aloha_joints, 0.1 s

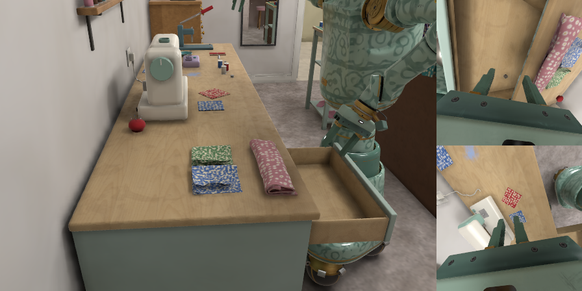R joints 117 65 -82 113 139 -125 17, 464 -319 512, 26 -2 -97, -94 24 -26, 20. L joints 23 104 -85 142 -4 -45 27, 244 394 191, 49 -1 -87, 87 2 49, 60. Torso joints 306. Base. Camera 664 1324 686, -6 -89 -46, -100 7 0
[0.398, 1.817, -1.480, 2.482, -0.075, -0.789, 0.467, 0.55, 2.034, 1.128, -1.427, 1.978, 2.420, -2.181, 0.295, 0.18, 0.306, 0.000, 0.000, 0.000]

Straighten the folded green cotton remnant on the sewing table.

[0.254, 1.808, -1.062, 2.458, 0.558, -0.781, 0.053, 0.55, 2.035, 1.128, -1.427, 1.977, 2.421, -2.181, 0.295, 0.18, 0.305, 0.000, 0.000, 0.000]
